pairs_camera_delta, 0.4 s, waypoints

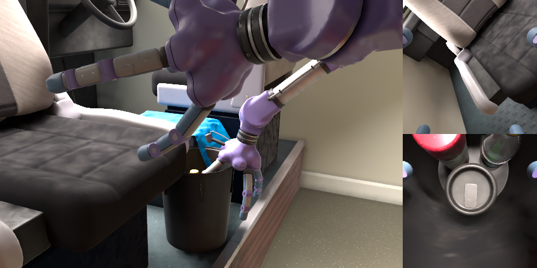R 79 181 1238, -28 89 35, 89 10 45, 195, tips 0 -110 179, 109 0 179, 0 109 179, -109 0 179. L -97 -81 535, -82 12 55, 52 -23 82, 195, tips 0 110 179, 110 0 179, 0 -110 179, -110 0 179. Camera 713, 1 -95 -30

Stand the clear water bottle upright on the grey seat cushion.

R: position x=-1 y=+5 z=+1 rotation rx=+0.0 ry=+0.4 rz=+0.1 thumb thumb_x=+0 thumb_y=+0 thumb_z=+0 index index_x=+0 index_y=+0 index_z=+0 middle middle_x=+0 middle_y=+0 middle_z=+0 ring ring_x=+0 ring_y=+0 ring_z=+0 | L: position x=+0 y=+0 z=+0
